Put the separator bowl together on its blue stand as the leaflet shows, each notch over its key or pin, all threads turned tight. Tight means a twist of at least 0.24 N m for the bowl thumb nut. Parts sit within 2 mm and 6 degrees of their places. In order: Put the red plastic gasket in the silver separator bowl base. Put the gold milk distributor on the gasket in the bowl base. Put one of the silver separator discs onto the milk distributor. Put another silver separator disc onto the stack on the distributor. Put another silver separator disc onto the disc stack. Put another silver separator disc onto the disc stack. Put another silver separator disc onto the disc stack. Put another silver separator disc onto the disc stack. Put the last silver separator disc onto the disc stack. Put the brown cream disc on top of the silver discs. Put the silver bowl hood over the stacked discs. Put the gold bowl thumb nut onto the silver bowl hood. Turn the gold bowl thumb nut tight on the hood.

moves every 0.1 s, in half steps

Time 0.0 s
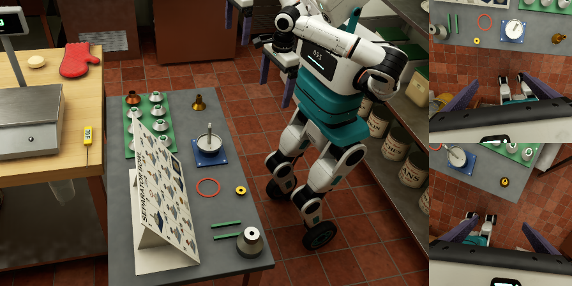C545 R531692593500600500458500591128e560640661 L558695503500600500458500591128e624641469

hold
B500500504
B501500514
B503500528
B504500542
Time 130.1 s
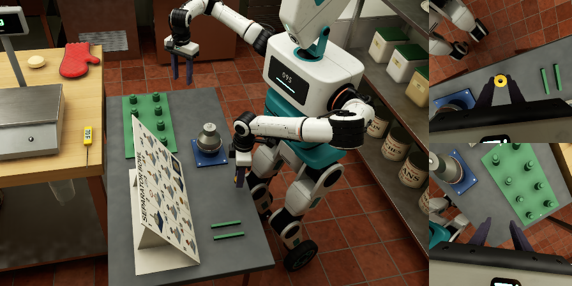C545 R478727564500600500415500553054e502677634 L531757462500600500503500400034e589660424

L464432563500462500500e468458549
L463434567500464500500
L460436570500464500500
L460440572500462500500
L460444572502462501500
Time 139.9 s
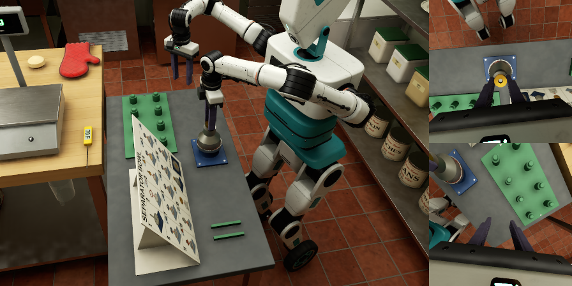C545 R478727565500600500415500553054e502677634 L506734507500600500516500401035e563654459

L500500500500606500500
L500500500500606500500e491522487
L500500500500608500500
L500500500500608500500
L500500500500608500500
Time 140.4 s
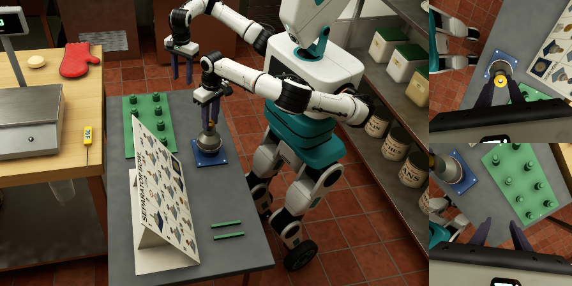C545 R478727564500600500415500553054e502677634 L506734507500600500424500435035e560661455

L500500500500608500500
L500500500500608500500e495516495
L500500500500608500500
L500500500500608500500
L500500500500608500500
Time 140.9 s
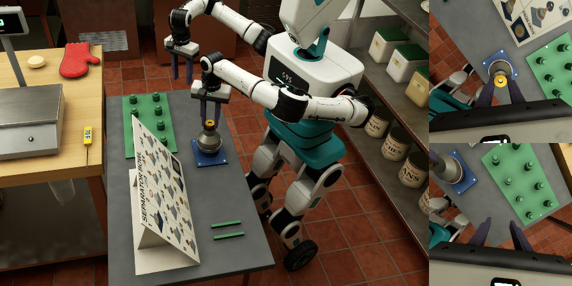C545 R478727565500600500415500553054e502677634 L506734507500600500405500532035e559667453

L500500500500608500500
L500500500500608500500
L500500500500608500500
L500500500500608500500e499508498
L500500500500608500500
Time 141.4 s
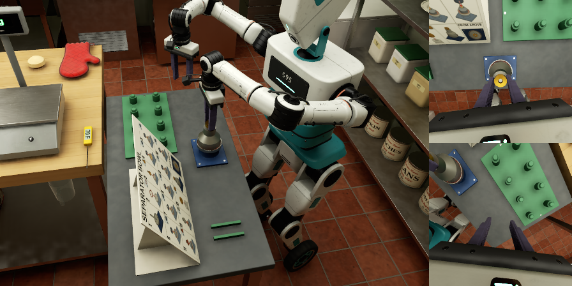C545 R478727564500600500415500553054e502677634 L506735507500600500479500598035e557672452

L500500500500600500510
L500500500500556500509
L500500500500504500500
L501500498500450500500
L501500498500410500500
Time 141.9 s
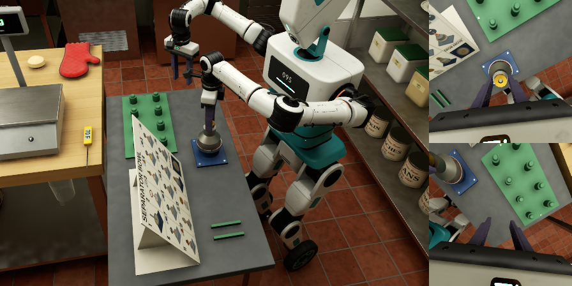C545 R478727564500600500415500553054e502677634 L506735506500600500508500600044e557673452

L500500500500394500500
L499500502500390500500
L499500502500390500500
L500500500500392500500e507478504
L500500500500392500500
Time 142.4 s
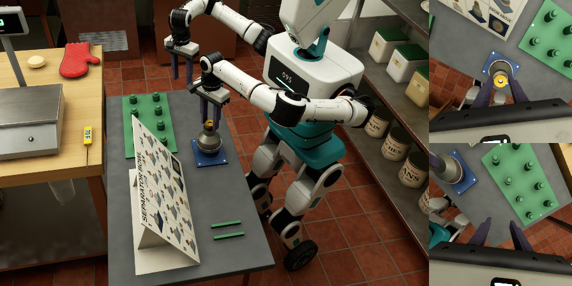C545 R478728565500600500415500553054e502677634 L506735506500600500418500558044e558668453

L500498500500390500500
L500500500502390501500
L500500500500392500500
L500500500500392500500e508474508
L500500500500390500500
